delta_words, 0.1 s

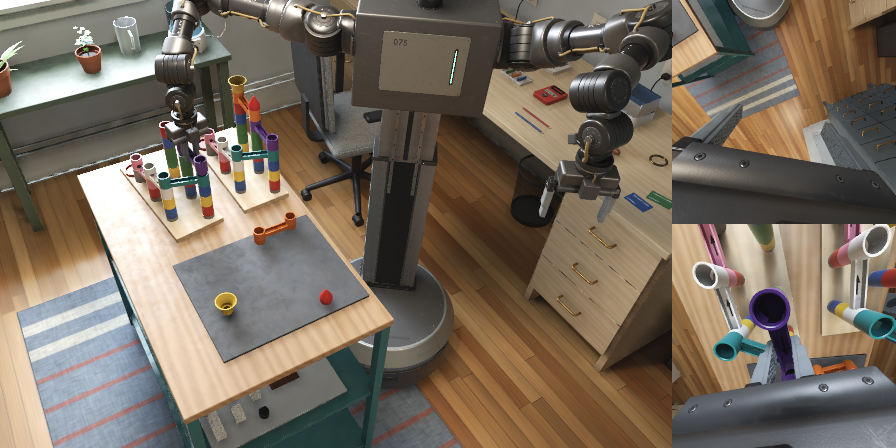R -385 1148 1406, 0 100 1, 79 0 61, 21. L 527 892 933, 0 100 -1, 99 0 -11, 110. Base. Camera 1368, 2 71 70, 100 -3 0

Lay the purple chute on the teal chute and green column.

R down 6 close 21 L right 0 B500500500
